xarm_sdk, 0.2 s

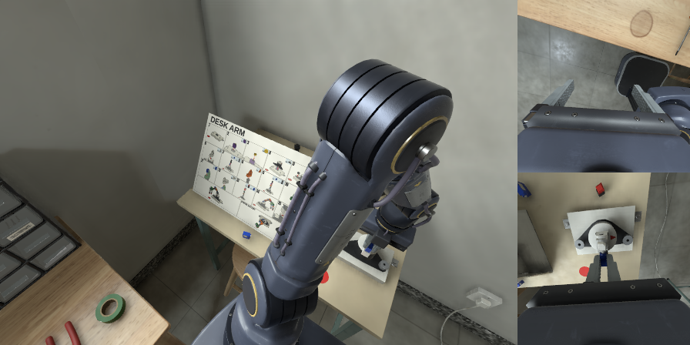R -77 -467 116, 1 -1 -100, -100 1 -1, 11. L 190 470 234, 0 0 -100, 17 -99 0, 110. Base. Camera 14 -66 715, 38 -56 -74, -83 -56 0
right.set_servo_cartesian([-77.4, -467.5, 115.8, -179.6, -0.5, -90.8])
right.set_gripper_position(84)
left.set_servo_cartesian([189.6, 470.1, 234.3, 179.8, 0.0, 9.6])
left.set_gripper_position(850)
base.move(0.0, 0.0, 0.0)

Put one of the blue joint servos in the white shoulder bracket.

right.set_servo_cartesian([-77.7, -467.5, 116.0, -179.6, -0.4, -90.8])
right.set_gripper_position(0)
left.set_servo_cartesian([189.6, 470.2, 234.3, 179.8, 0.0, 9.6])
base.move(0.1, 0.0, 0.0)
